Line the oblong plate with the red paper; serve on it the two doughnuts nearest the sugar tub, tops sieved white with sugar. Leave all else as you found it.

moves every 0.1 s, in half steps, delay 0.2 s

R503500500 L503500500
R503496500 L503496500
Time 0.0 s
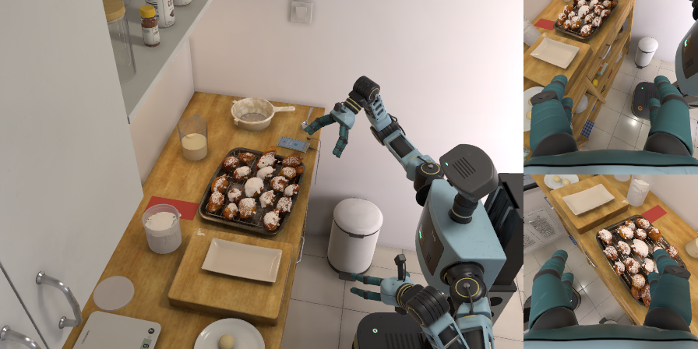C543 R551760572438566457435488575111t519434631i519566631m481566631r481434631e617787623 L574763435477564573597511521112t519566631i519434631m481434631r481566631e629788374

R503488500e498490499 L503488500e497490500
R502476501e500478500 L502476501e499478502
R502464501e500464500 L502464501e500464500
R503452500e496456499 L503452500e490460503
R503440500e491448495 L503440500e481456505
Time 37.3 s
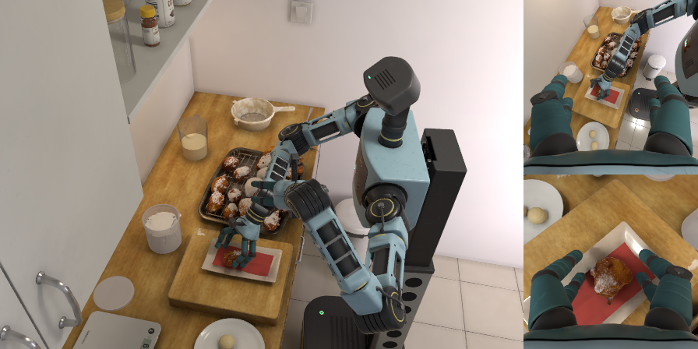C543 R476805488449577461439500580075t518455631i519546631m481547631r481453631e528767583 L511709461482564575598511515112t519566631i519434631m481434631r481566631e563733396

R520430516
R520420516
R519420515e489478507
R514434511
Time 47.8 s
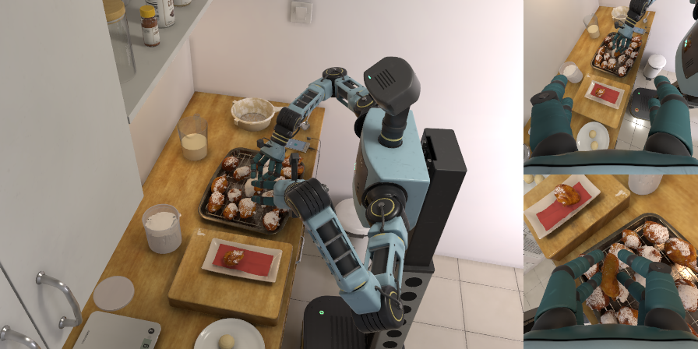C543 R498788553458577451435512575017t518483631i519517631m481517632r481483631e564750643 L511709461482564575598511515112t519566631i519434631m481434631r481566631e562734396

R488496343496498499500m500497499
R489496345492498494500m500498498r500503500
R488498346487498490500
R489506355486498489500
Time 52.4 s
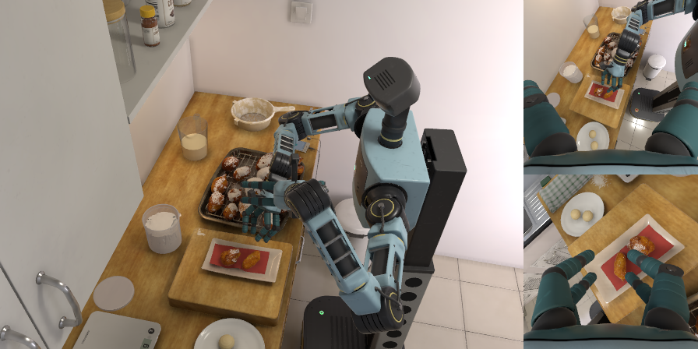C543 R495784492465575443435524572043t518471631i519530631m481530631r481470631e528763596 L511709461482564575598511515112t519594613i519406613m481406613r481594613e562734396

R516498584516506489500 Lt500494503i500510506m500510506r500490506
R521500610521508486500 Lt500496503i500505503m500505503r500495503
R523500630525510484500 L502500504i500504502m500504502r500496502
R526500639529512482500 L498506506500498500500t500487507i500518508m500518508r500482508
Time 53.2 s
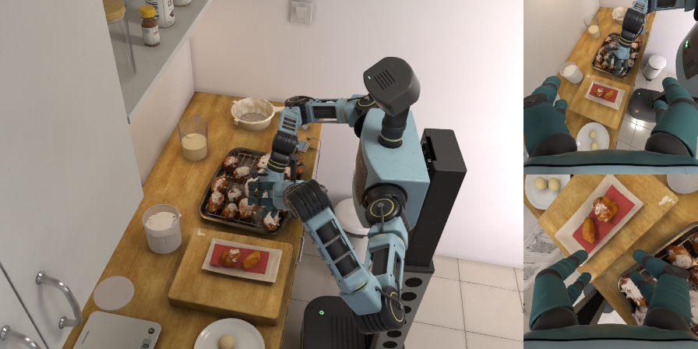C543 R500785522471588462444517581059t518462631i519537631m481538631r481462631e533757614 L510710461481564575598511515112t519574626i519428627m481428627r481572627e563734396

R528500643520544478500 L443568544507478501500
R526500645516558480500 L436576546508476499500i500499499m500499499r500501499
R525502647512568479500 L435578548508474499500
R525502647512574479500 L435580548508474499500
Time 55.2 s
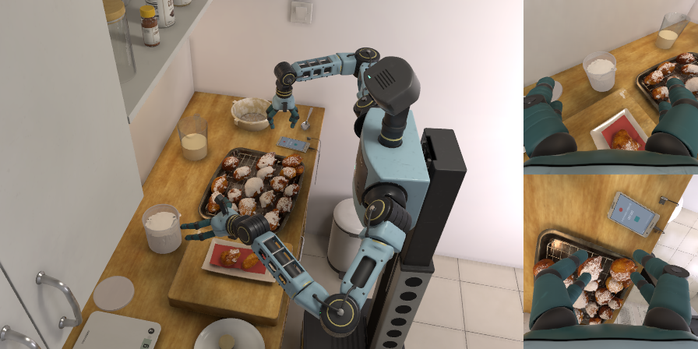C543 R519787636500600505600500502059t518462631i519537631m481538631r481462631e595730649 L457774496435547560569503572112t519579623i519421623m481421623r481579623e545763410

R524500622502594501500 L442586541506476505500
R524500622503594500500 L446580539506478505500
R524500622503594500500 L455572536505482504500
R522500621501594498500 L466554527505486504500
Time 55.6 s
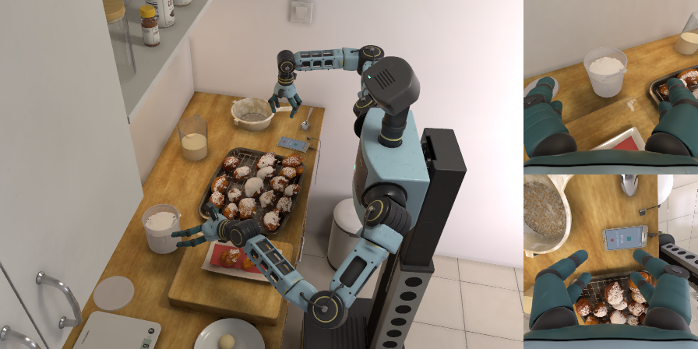C543 R523787657503600504587500450059t518462631i519537631m481538631r481462631e598728648 L446789503427544552559502581112t519579623i519421623m481421623r481579623e541775422

R522502618503592500500 L479538517503490502500
R521500610503586500500 L489522507
R519500596503574500500
R513500571503558500500
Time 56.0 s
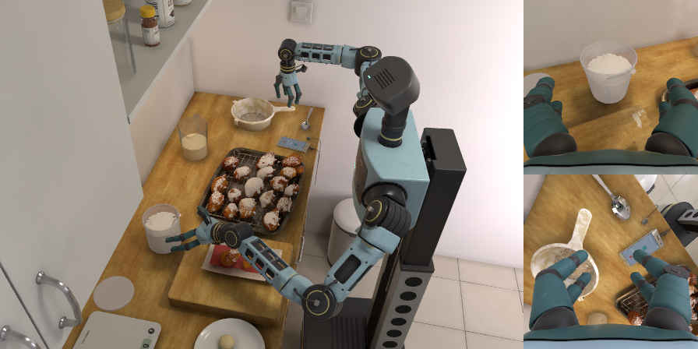C543 R526787678505600501548499412059t518462631i519537631m481538631r481462631e595730648 L439799508422541547552500586112t519579623i519421623m481421623r481579623e540782432

R509500547503540500500
R504500524
hold
R503498500
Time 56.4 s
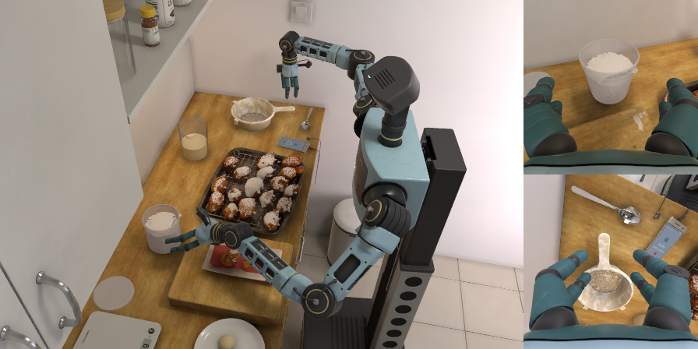C543 R529788692505600500511499401059t518462631i519537631m481538631r481462631e589733649 L439800509421541546551500586112t519579623i519421623m481421623r481579623e540783433

hold
hold
hold
hold
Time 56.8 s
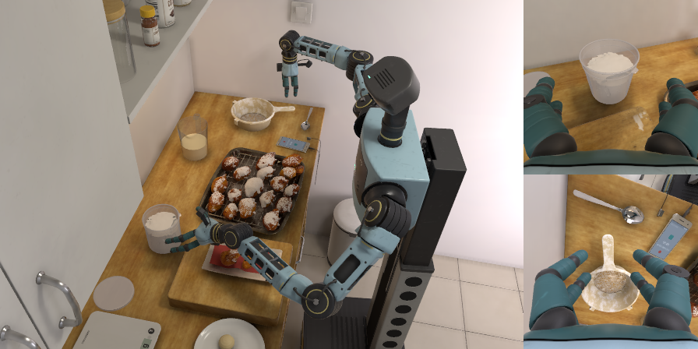C543 R529788694505600500508500400059t518462631i519537631m481538631r481462631e589734649 L439800509421541546551500586112t519579623i519421623m481421623r481579623e540783433

R501496496 L501496496
R502496494
hold
L502498497
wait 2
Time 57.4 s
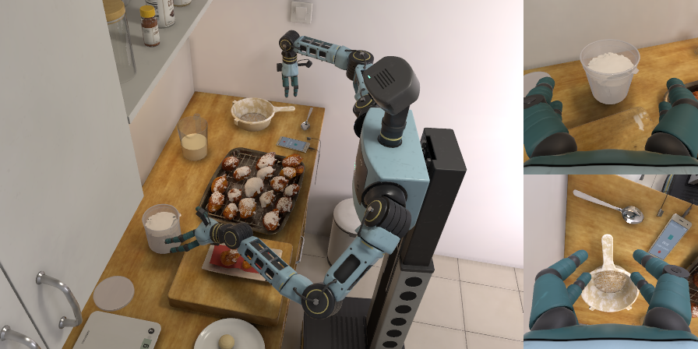C543 R529788693506600501508500400059t518462631i519537631m481538631r481462631e589734649 L439800509421541546551500586112t519579623i519421623m481421623r481579623e540783433

R498508499t500505500i500495500m500495500r500505500 L497504500
R496520499 L488512506
R493540499t500505500i500495500m500495500r500505500 L475524513
R489558501t500505500i500495500m500495500r500505500 L460536522
R488574503t500501500i500499500m500499500r500501500 L448544531
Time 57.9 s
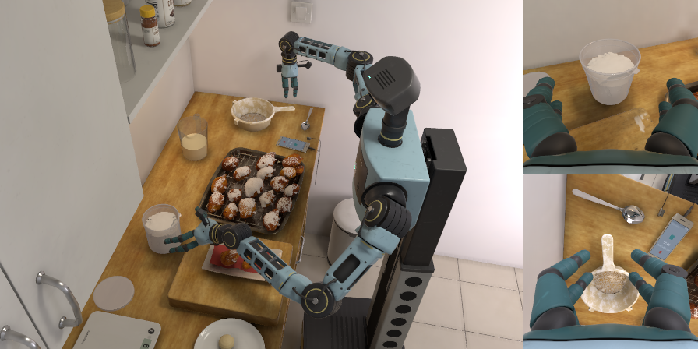C543 R528790693506600501508500400052t518466631i519534631m481534631r481466631e589734649 L437801509421541546551500586112t519579623i519421623m481421623r481579623e540783434

R488578503t500508498i500488498m500487498r500513498 L440546534500498500500
R492574501t500502500i500498500m500497500r500503500 L440542534
R496564499t500511498i500485497m500485497r500515497 L444536533
R500550497t500498501i500503501m500503501r500497501 L455526526
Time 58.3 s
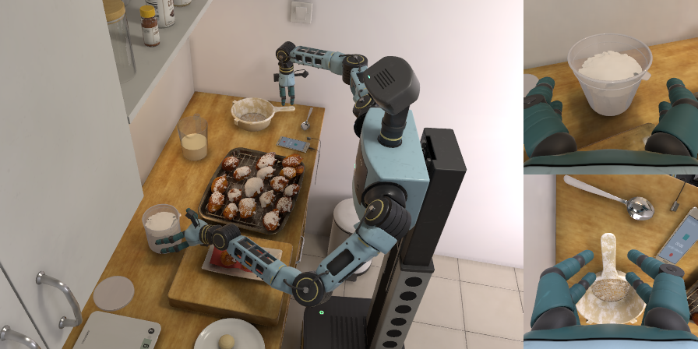C543 R526802694506600500508500400040t519472630i519528630m481527631r481472631e585737649 L428808514421541546550500586112t519579623i519421623m481421623r481579623e534783442

R502540497 L465518519
R502528497t500495501m500507501 L479510511
R502518497 L485506506
R502508497
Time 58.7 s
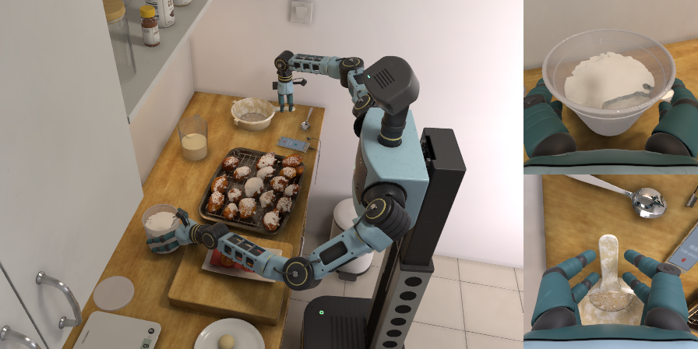C543 R525811694506600500508500400039t519472631i519527631m481527631r481473631e583740649 L420813519421541546550500587112t519579623i519421623m481421623r481579623e528780452

hold
L501498498
Rt500505500i500495500m500495500r500505500 Lt500494504i500506504m500506504r500494504
Lt500488508i500512508m500512508r500488508
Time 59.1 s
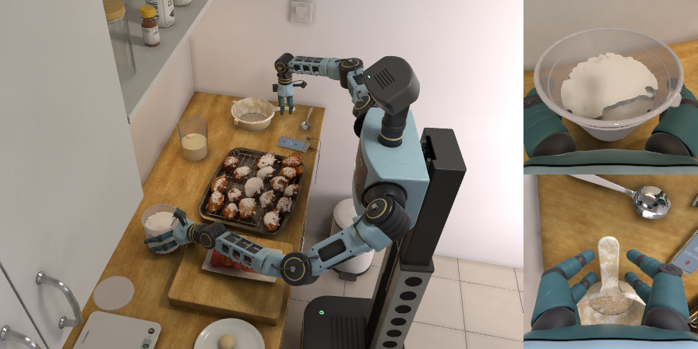C543 R526813694506600501508500400041t518471631i519529631m481529631r481471631e582741649 L419814520421541546550500587112t519579623i519421623m481421623r481579623e527778455

Rt500505500i500495500r500506500 Lt500488507i500512507m500512507r500488507
Rt500505500i500495500m500495500r500506500 Lt500488505i500512505m500512505r500488505
Rt500505500i500495500m500501500r500501500 Lt500487502i500498499m500513502r500487502
Rt500505500i500495500m500501500 Lt500497501
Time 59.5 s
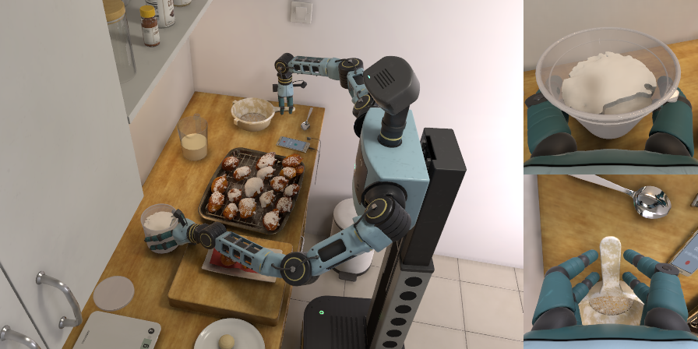C543 R525813694506600501508500400030t518477631i519524631m481525631r481475632e582741649 L419814520421541545550500587112t519567630i519430629m481433630r481567630e527778455

Rt500501500i500499500m500497500r500504499 Lt500494502i500509503m500508503r500492503
Rt500511496i500483494m500479494r500521493 Lt500482505i500534509m500528506r500475505
Rt500521490i500467484m500464484r500535483 Lt500468504i500552506m500548503r500455502
Rt500528485i500458474m500456474r500543474 Lt500464503i500554503m500554499r500448498
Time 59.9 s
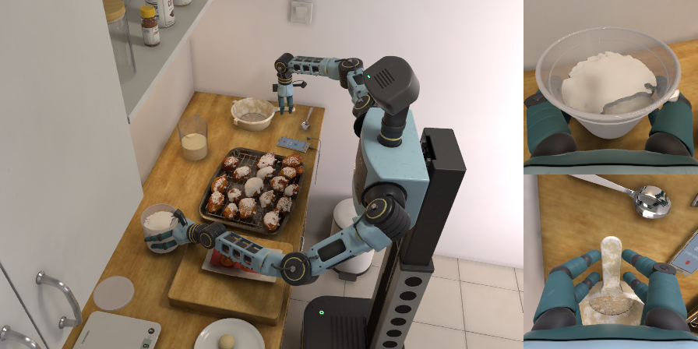C543 R525813694506600501508500400027t518479631i519522631m481526631r481476632e582741649 L419814520421541545550500587112t519564631i519430629m481437631r481560632e527778455

Ri500459475 Lt500464503
R501494498t500526487 L503494500
R501486498 L503488500
R502472497r500541475 L503478500
R504458495 L504462498
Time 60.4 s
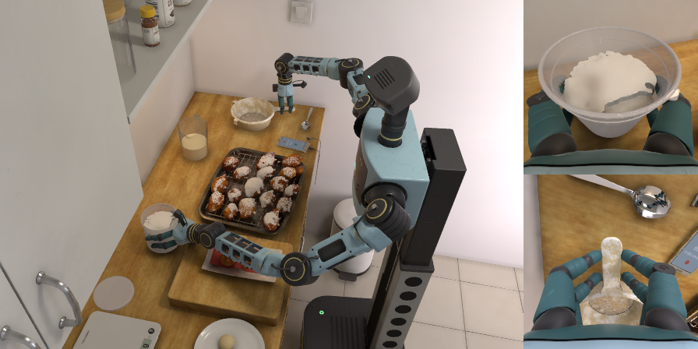C543 R525812694506600500509500400022t519482630i519521631m481524631r481478631e582741649 L419814520421541545550500587111t519562631i519435630m481440632r481559632e527778455

R507438491 L508446493
R510420487 L511432489
R512402481 L513422487
R513394477 L514414485
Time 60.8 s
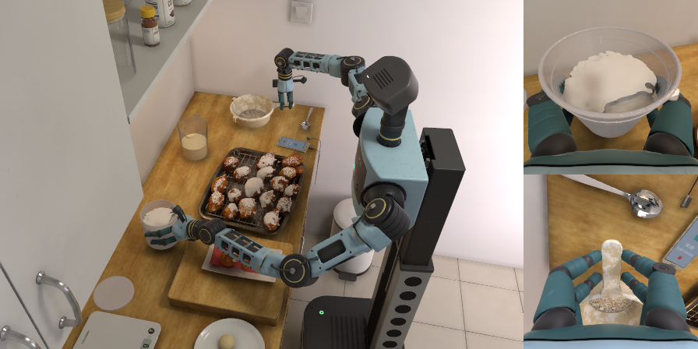C543 R525806694506600501508500400022t519482630i519520631m481523631r481479631e584739649 L419808520421541545550500587111t518562631i519435630m481440632r481559632e527778453

R514396475 L514418485
R514406475 L514424485
R510426480 L513442490
R508448486 L509456492
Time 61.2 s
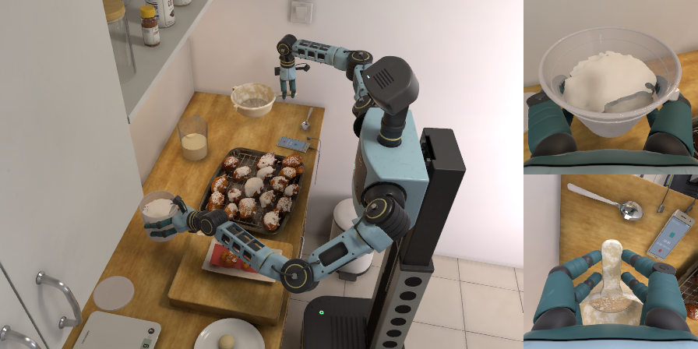C543 R527789691506600501508501400022t519482630i519520631m481523631r481479631e589734649 L421795518421541545550500587111t518562631i519435630m481440632r481559632e526776448

R506470492
hold
hold
hold
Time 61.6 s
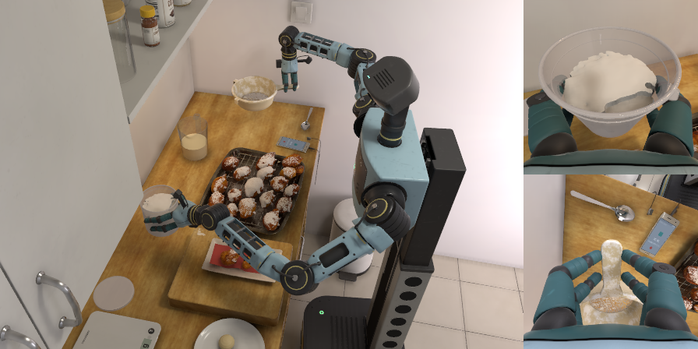C543 R528780689506600501508500400022t519482630i519520631m481523631r481479631e591732649 L422789517421541545550500587111t518562631i519435630m481440632r481559632e526774445

hold
hold
hold
R505498496 L507494498
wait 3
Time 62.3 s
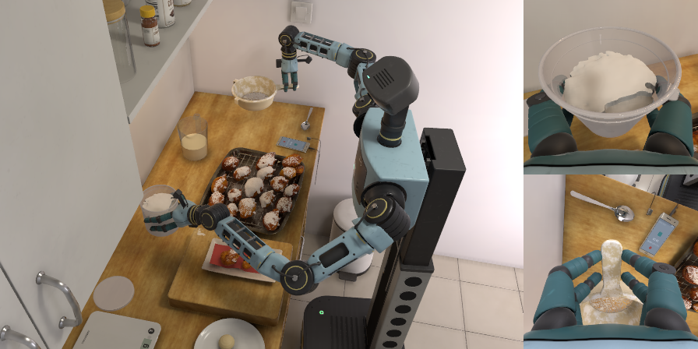C543 R528780689506600501508500400022t519482630i519520631m481523631r481479631e591732649 L422789517421541545550500587111t518562631i519435630m481440632r481559632e526774445

hold
R499498484500498503500 L505494491502502501500
R497496468500494503500t500524488i500459474r500541476 L506488482
R493496441500490503500 L510480465500506500500
R489494413499488502500 L514472450500508500500
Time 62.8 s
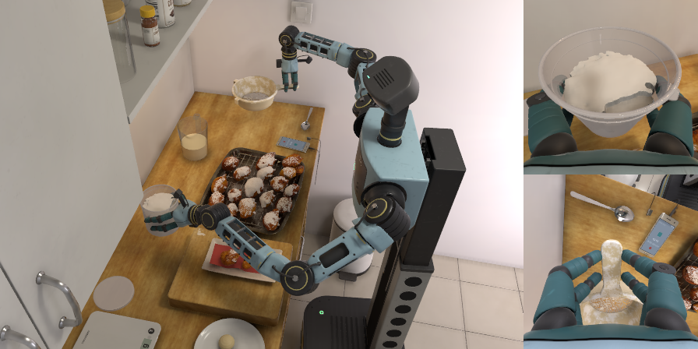C543 R528780688506600501509500400022t519482630i519520631m481523631r481479631e591731649 L422789517421541546550500587111t518562631i519435630m481440632r481559632e526774444

R485496386499484502500 L516462434500510500500
R481496368499482502500 L517458422502512501500
R478498356499480502500 L518454418500514503500
R478496353496480502500 L520456416499514502500
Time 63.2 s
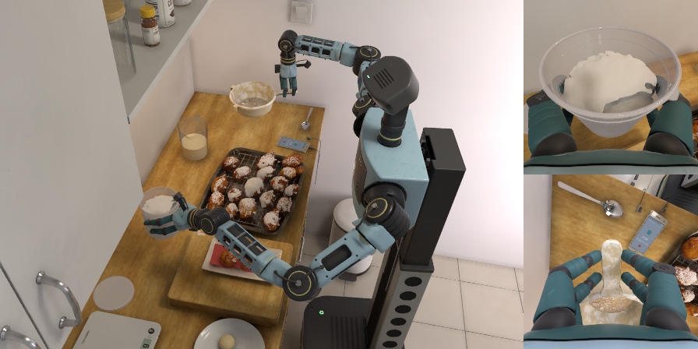C543 R526780677505600502515501401022t519482630i519520631m481523631r481479631e595728648 L424785510423541549553500585111t518562631i519435630m481440632r481559632e527772437

R478496353496478502500 L522458416496514502500
R476496355496478502500 L525462416493514502500t500462501i500554502m500555496r500446495
R476498355498478503500 L529468414489516504500
R478498353498480503500 L534472415485516506500
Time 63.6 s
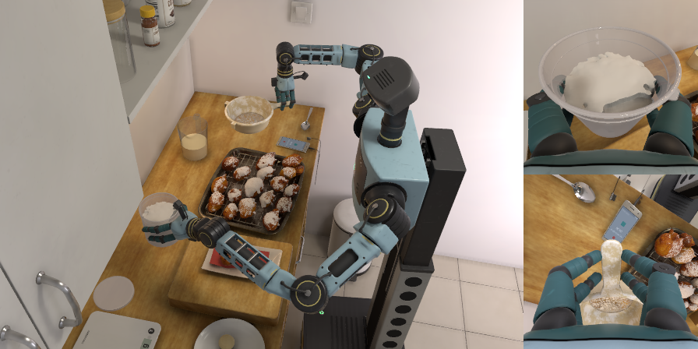C543 R522780653504600502526501404022t519482630i519520631m481523631r481479631e596728648 L426779497427541554560501580111t518562631i519435630m481440632r481559632e531766425

R478496353497480500500 L535478413483516509500
R475496353497480500500 L536480414483516509500
R475496353497478500500 L536482414481516508500t500461501i500555502m500555495r500446494
R476498355498478503500e394562480 L538480416480518510500
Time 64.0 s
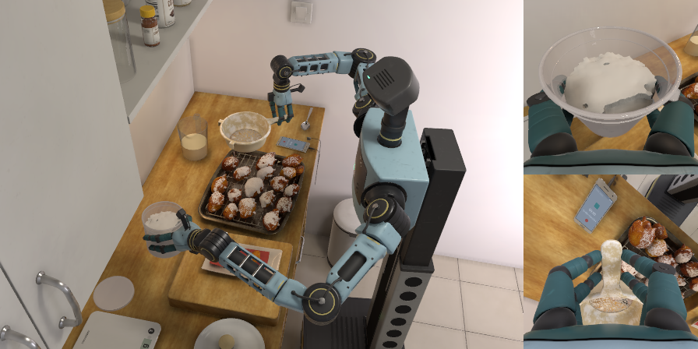C543 R517780629503600502538501407022t519482630i519520631m481523631r481479631e589733649 L431774483430543557566509574111t518562630i519435630m481440632r481559632e537760415

R478496356498478503500e388558468 L538480416478518508500
R478496356498480503500e382542459 L539480414480518510500
R478496356496480502500e381524451 L539480414481516508500
R477498358496478502500e385498446 L540482417480516510500
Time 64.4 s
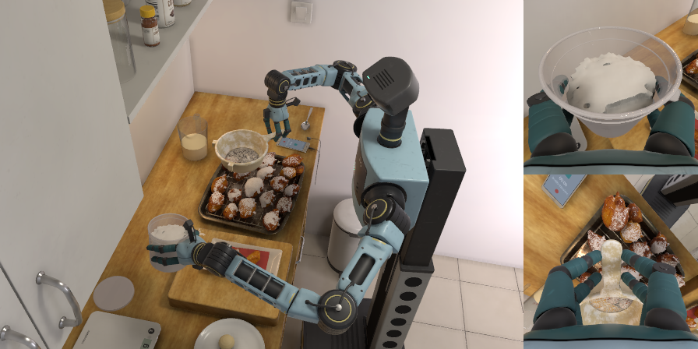C543 R513780605503600503549501413022t519482630i519520631m481523631r481479631e572744646 L437772469434546559572521566110t518562630i519435631m481441632r481559632e544756407

R477496358497478500500e385478436 L537480420478516508500
R477496358499478502500e390462429 L538478428478516508500
R477498358498480503500e398458423 L537476446477514510500
R477498360498480503500e405456413 L536472467476510512500
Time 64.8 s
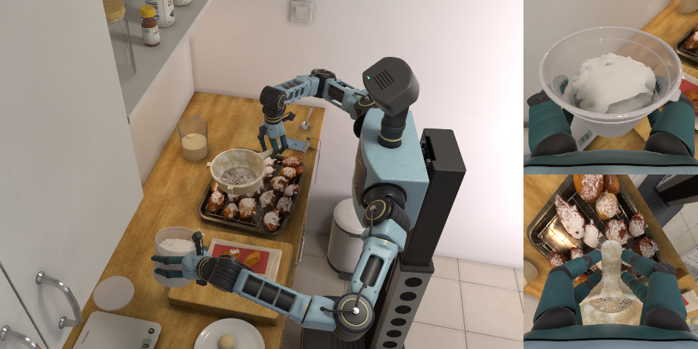C543 R508779580502600502559500420022t519482630i519520631m481523631r481479631e552745638 L443770455437550559577532556110t518562630i519436631m481441632r481559632e552751402

R477498360496480502500e413464404 L535468497473506515500
R476496362496478502500 L534464519472504516500
R477498360496478502500 L531464532474502518500
R476496362495480504500 L527466534478500516500
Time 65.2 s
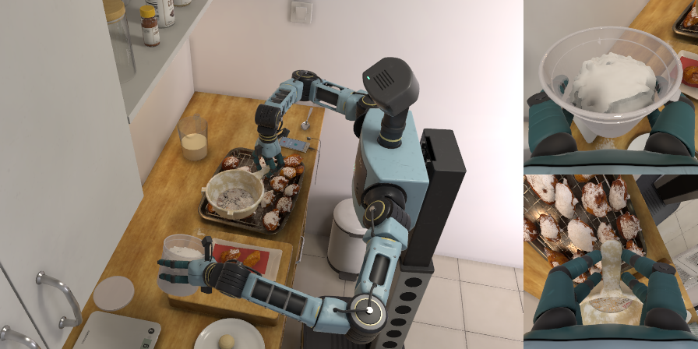C543 R504779556502600503569501427022t519482630i519520631m481523631r481479631e535738623 L449766448437554556578543546110t518562630i519436631m481441632r481559632e557746398

R480496370495482504500 L521474529483500512500
R483498385495484504500 L515480519488500509500
R486498413496488502500
R490498441498490503500
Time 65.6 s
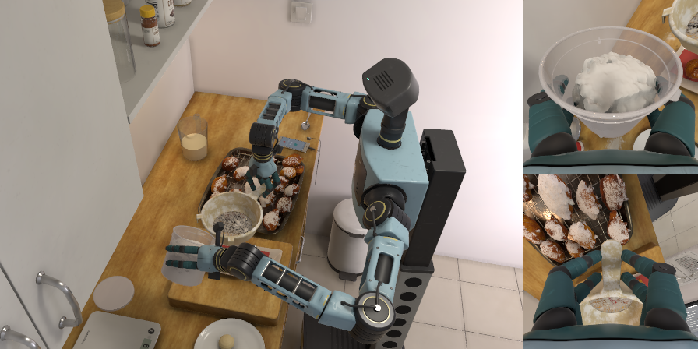C543 R499779533502600502577500436022t519482630i519520631m481523631r481479631e524736603 L452761452432556548573556538110t518562630i519436631m481441632r481559632e560743397

R495498471
hold
Rt500524489m500457473
hold
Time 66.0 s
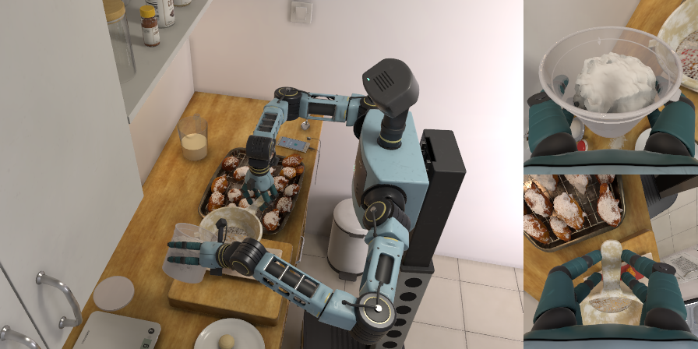C543 R497779520501600502581501441022t519482630i519520631m481523631r481479631e521735591 L453760453431556547573558537110t518562630i519436631m481441632r481559632e560743397

R503498502497500500500
hold
hold
L505496504
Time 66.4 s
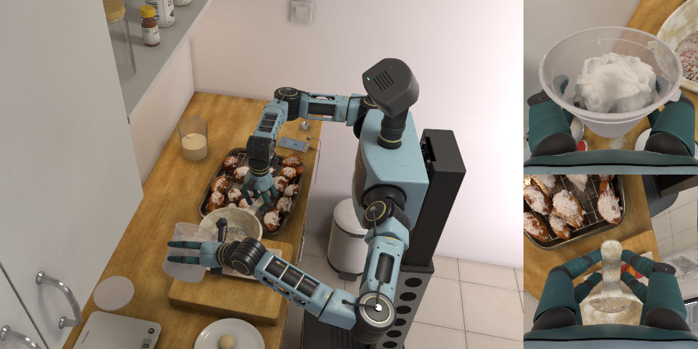C543 R497779520500600502581501441022t519482630i519520631m481523631r481478631e521735591 L453760453432556547573558537110t518562630i519436631m481441632r481559632e560743397

R502498507 L505496506
R504498508 L505496509
hold
R504498505
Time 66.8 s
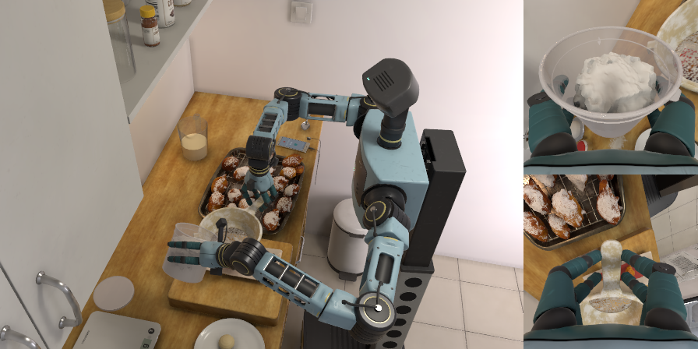C543 R497779520501600501581500441022t519482630i519520631m481523631r481478631e521736591 L453761453432556547573558537110t518562630i519436631m481441632r481559632e560743397

hold
hold
hold
hold
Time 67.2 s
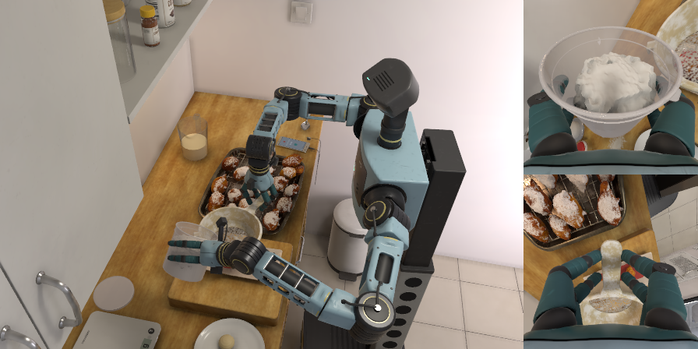C543 R497779520501600501581500441022t519482630i519520631m481523631r481478631e521736592 L453761454432556547573558537110t518562630i519436631m481441632r481559632e560743397

R503498502
hold
hold
hold
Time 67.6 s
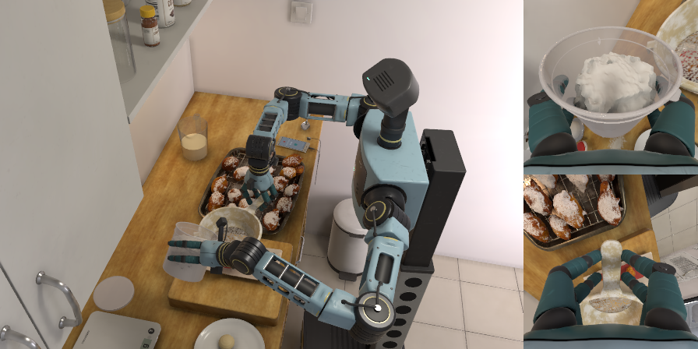C543 R497779520501600501581500441022t519482630i519520631m481523631r481478631e521736592 L453761454432556547573558537110t518562630i519436631m481441632r481559632e560743397

hold
hold
hold
hold
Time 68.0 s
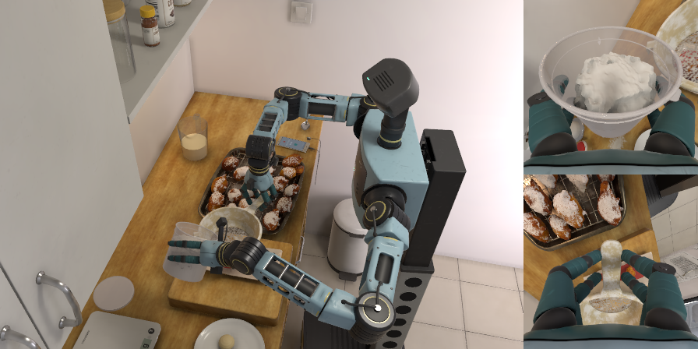C543 R497779520501600501581500441022t519482630i519520631m481523631r481478631e521736592 L453761454432556547573558537110t518562630i519436631m481441632r481559632e560743397

hold
hold
hold
L508490506496500502500
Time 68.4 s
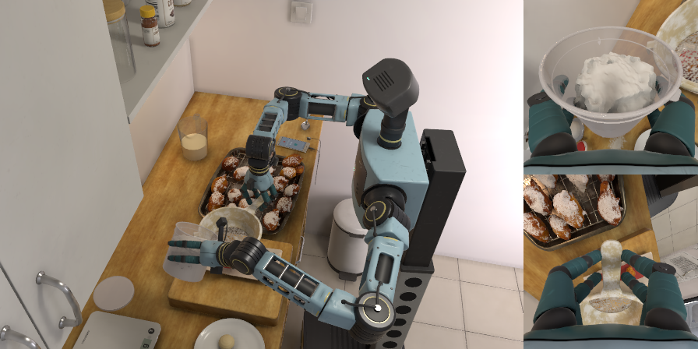C543 R497779520501600501581500441022t519482630i519520631m481523631r481478631e521736592 L453761454432556547573558537110t518562630i519436631m481441632r481559632e560743397

L511486511491500505500
Rt500523490i500459473 L517478524484500511500
L524474534476500514500
L530472543470500519500
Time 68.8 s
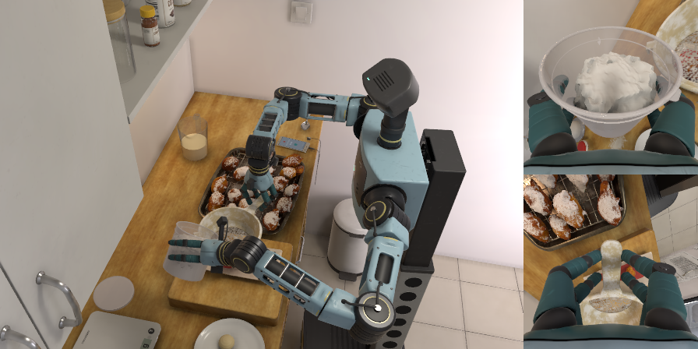C543 R497779520501600501581500441022t519482630i519520631m481523631r481478631e521736592 L454760455431556546572559536110t518562630i519436631m481441632r481559632e560743397

L533474549464502523500
L533480551463502525500
L533486551460500525500
L533490549460500525500
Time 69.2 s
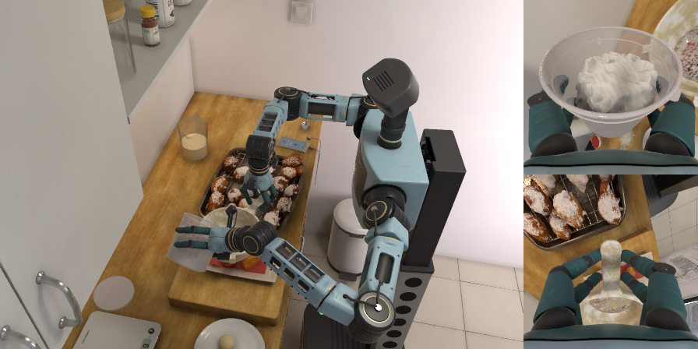C543 R497779520501600501581500441022t519481630i519520630m481523631r481478631e521736592 L457756460426556537566571525110t518563630i519436631m481441632r481559632e559742397

L531492545462500526500
L526492538466500524500
L522492530468500521500
L516492522475500516500
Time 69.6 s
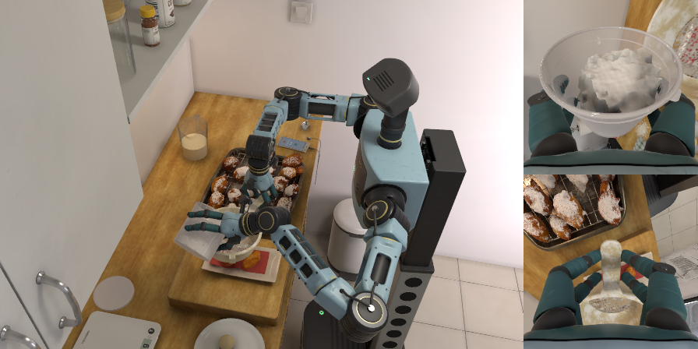C543 R497779520501600501581500441022t519481630i519520630m481523631r481478631e521736592 L462755468418552525555583507110t518563630i519436631m481441632r481559632e556745399

L508494509483500512500
L490496480
L478496460495500504500
L501496493
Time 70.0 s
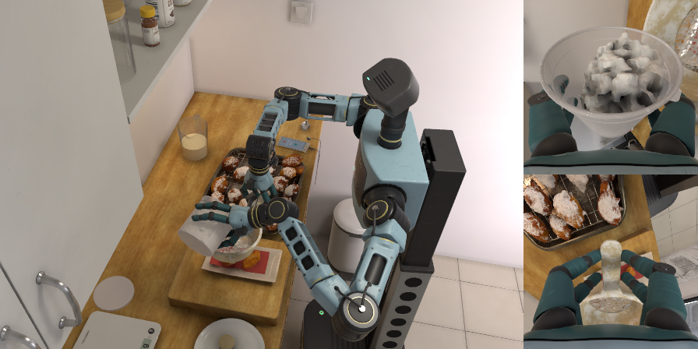C543 R497779520501600501581500441022t519481630i519520630m481523631r481478631e521736592 L464754472413546517546589494110t518563630i519436631m481441632r481560632e553747400

L529496538
L517494524
L489494481499500502500
L496496489
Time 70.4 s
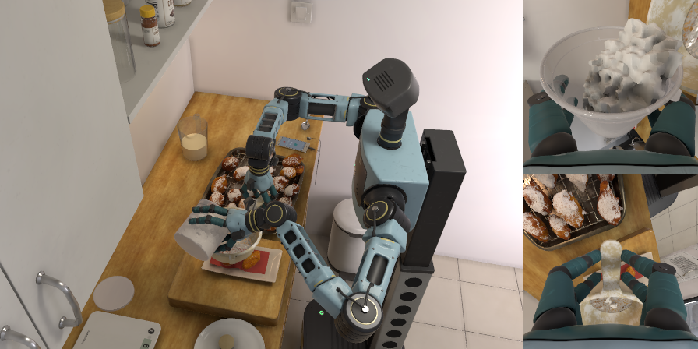C543 R497779520501600501581500441022t519481630i519520630m481523631r481478631e521736592 L463754469413546516545589492110t518563630i519436631m481441632r481560632e553747400

L525496532499500502500
L539496554
L530494543
L512496520499500502500
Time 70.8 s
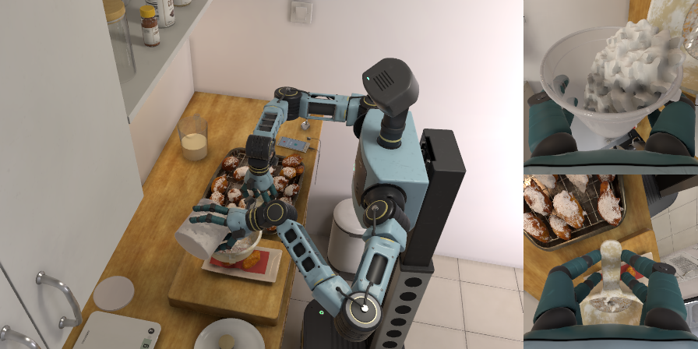C543 R497779520501600501581500441022t519481630i519520630m481523631r481478631e521736592 L463754470412546516545589491110t518563630i519436631m481441632r481560632e553747400

hold
hold
hold
hold
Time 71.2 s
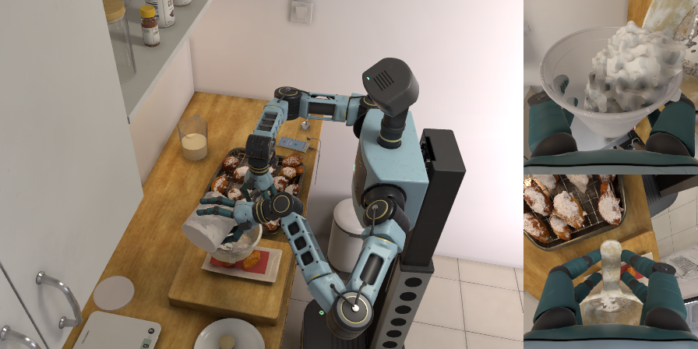C543 R497779521501600501581500441022t519481630i519520630m481523631r481478631e521736592 L466754476412545516544589491110t518563630i519436631m481441632r481560632e550749402

hold
hold
hold
hold
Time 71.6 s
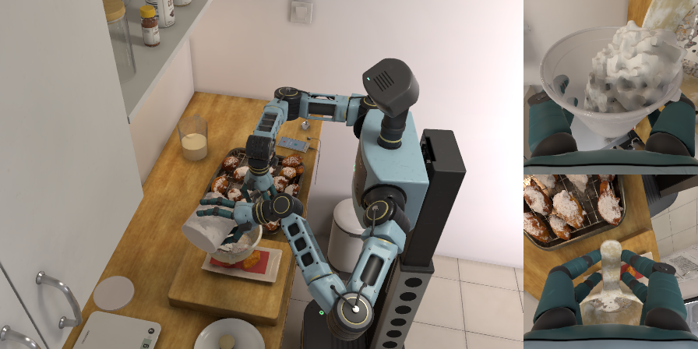C543 R497779520501600501581500441022t519481630i519520630m481523631r481478631e521736592 L466754475412545516544589491110t518563630i519436631m481441632r481560632e550749402

hold
hold
hold
hold
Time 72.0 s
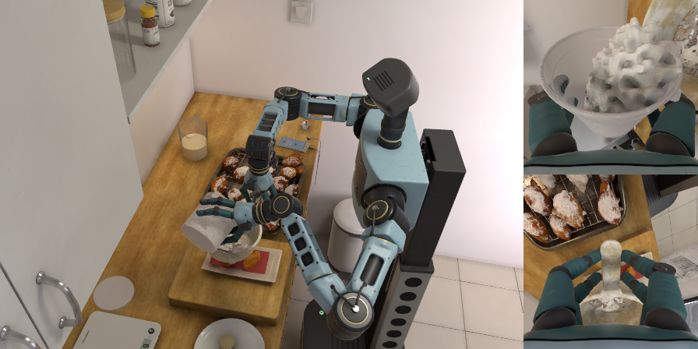C543 R497779520501600501581500441022t519481630i519520630m481523631r481478631e521736592 L466754475412545516544589491110t518563630i519436631m481441632r481560632e550749402

hold
hold
hold
hold
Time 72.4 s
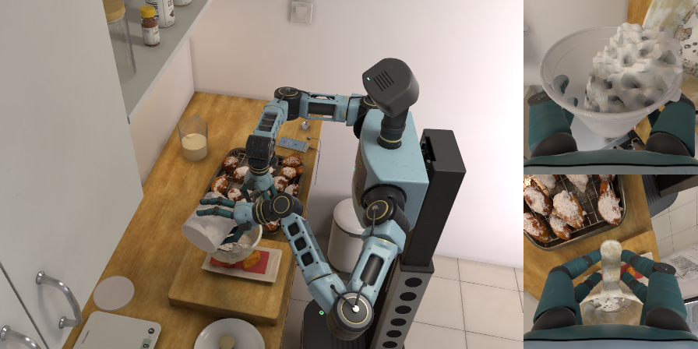C543 R497779520501600501581500441022t519481630i519520630m481523631r481478631e521736592 L466754475412545516544589491110t518563630i519436631m481441632r481560632e550749402

hold
hold
hold
hold
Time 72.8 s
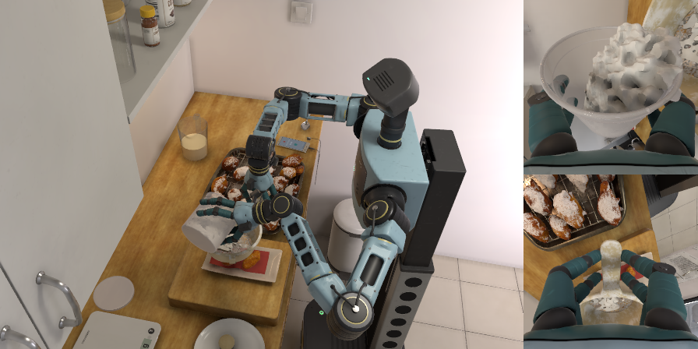C543 R497779520501600501581500441022t519481630i519520630m481523631r481478631e521736592 L466754475412545516544589491110t518563630i519436631m481441632r481560632e550749402

hold
hold
hold
hold
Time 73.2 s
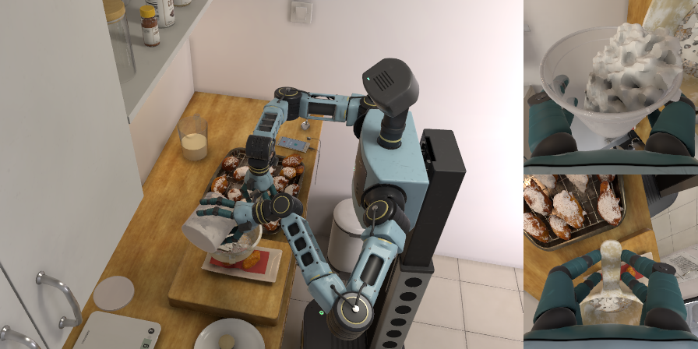C543 R497779520501600501581500441022t519481630i519520630m481523631r481478631e521736592 L466754475412545516544589491110t518563630i519436631m481441632r481560632e550749402

hold
hold
hold
hold
